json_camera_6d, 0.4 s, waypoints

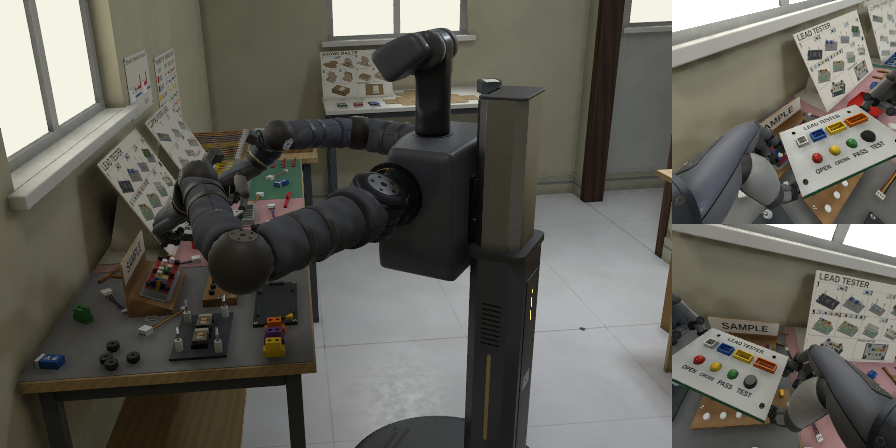R -255 -22 1529, -9 99 -5, -95 -7 31, 30, tips 15 16 124, 16 77 125, 6 43 75, -10 40 66, -22 39 60. L -312 37 1374, 18 71 69, 94 8 -33, 30, tips 15 -16 124, 15 -77 125, 6 -44 74, -10 -40 66, -22 -39 60. Base. Camera 659, -4 -94 -35
{"right": {"position": [-0.255, -0.022, 1.529], "rotation": [-0.306, -0.079, -0.949, -0.948, -0.072, 0.311], "gripper": 0.030, "thumb": [0.015, 0.016, 0.124], "index": [0.016, 0.077, 0.125], "middle": [0.006, 0.043, 0.075], "ring": [-0.010, 0.040, 0.066], "little": [-0.022, 0.039, 0.060]}, "left": {"position": [-0.312, 0.037, 1.374], "rotation": [0.285, -0.704, 0.651, 0.942, 0.079, -0.327], "gripper": 0.030, "thumb": [0.015, -0.016, 0.124], "index": [0.015, -0.077, 0.125], "middle": [0.006, -0.044, 0.074], "ring": [-0.010, -0.040, 0.066], "little": [-0.022, -0.039, 0.060]}, "base": [0.000, 0.000, 0.000]}

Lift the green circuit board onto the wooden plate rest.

{"right": {"position": [-0.255, -0.022, 1.526], "rotation": [-0.307, -0.080, -0.948, -0.947, -0.073, 0.313], "gripper": 0.030, "thumb": [0.019, 0.016, 0.124], "index": [0.017, 0.078, 0.125], "middle": [0.006, 0.043, 0.074], "ring": [-0.010, 0.040, 0.066], "little": [-0.021, 0.038, 0.060]}, "left": {"position": [-0.311, 0.036, 1.377], "rotation": [0.289, -0.706, 0.647, 0.940, 0.082, -0.331], "gripper": 0.031, "thumb": [0.018, -0.016, 0.125], "index": [0.017, -0.078, 0.125], "middle": [0.006, -0.044, 0.075], "ring": [-0.010, -0.040, 0.066], "little": [-0.021, -0.039, 0.059]}, "base": [0.000, 0.000, -0.043]}
